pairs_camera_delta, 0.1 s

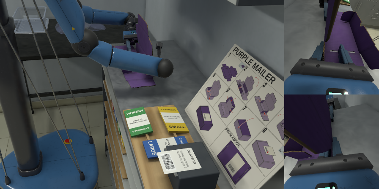R 26 -145 1327, -27 -19 94, 96 -12 25, 13. L -35 -223 1457, 17 86 -48, -98 10 -16, 48. Base. Camera 637, 4 -83 -55

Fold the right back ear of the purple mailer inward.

R: position x=+1 y=+1 z=+1 rotation rx=+0.0 ry=+0.0 rz=+0.1 grip=-1 | L: position x=-1 y=+9 z=+5 rotation rx=+1.5 ry=+0.3 rz=-0.5 grip=+1 | base forward=+0 left=+0 turn_left=+0.0
